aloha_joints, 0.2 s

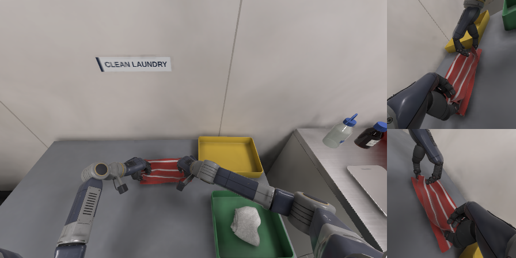R joints 26 44 -91 81 21 -41 33, 507 45 34, 12 9 -99, 78 61 15, 15, tips 15 32 124, 21 63 125, 4 62 125, -13 61 122, -28 63 109. L joints 69 22 -63 85 56 -65 -55, 495 231 34, 11 -11 -99, -73 66 -15, 20, tips 15 -29 124, 21 -64 125, 4 -64 125, -13 -64 122, -28 -66 110. Torso joints 642. Base. Head 0 44. Camera 116 1 707, 72 0 -70, 0 -100 0
[1.206, 0.382, -1.101, 1.476, 0.971, -1.139, -0.958, 0.20, 0.015, -0.029, 0.124, 0.021, -0.064, 0.125, 0.004, -0.064, 0.125, -0.013, -0.064, 0.122, -0.028, -0.066, 0.110, 0.453, 0.762, -1.595, 1.422, 0.362, -0.724, 0.576, 0.16, 0.015, 0.032, 0.124, 0.021, 0.063, 0.125, 0.004, 0.062, 0.125, -0.013, 0.061, 0.122, -0.028, 0.063, 0.109, 0.642, 0.000, 0.000, 0.000, -0.001, 0.766]

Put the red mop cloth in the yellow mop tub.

[1.210, 0.381, -1.105, 1.484, 0.959, -1.148, -0.950, 0.29, 0.015, -0.024, 0.124, 0.021, -0.069, 0.125, 0.004, -0.069, 0.125, -0.013, -0.069, 0.122, -0.028, -0.072, 0.110, 0.450, 0.767, -1.595, 1.427, 0.372, -0.742, 0.575, 0.27, 0.015, 0.024, 0.124, 0.021, 0.069, 0.125, 0.004, 0.070, 0.125, -0.013, 0.070, 0.122, -0.028, 0.072, 0.109, 0.642, 0.000, 0.000, 0.000, -0.002, 0.766]
